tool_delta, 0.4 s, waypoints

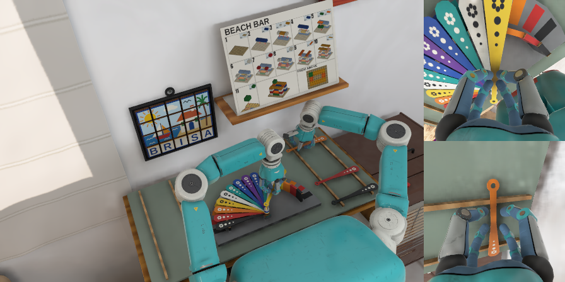R 263 1026 1140, -9 96 25, 41 -19 89, 32, tips 0 -23 124, 23 0 123, 0 23 123, -23 0 123. L 109 964 851, 2 100 -2, 94 -1 35, 12, tips 0 14 122, 12 0 122, 0 -12 122, -13 0 122. Base. Camera 1061, -7 64 76, 99 11 0

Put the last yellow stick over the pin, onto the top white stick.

R500499505508493500501t500501500i500500499m500500500r500500500 L500501511500500500488t500494497i490500495m500511495r511500494 B500500500
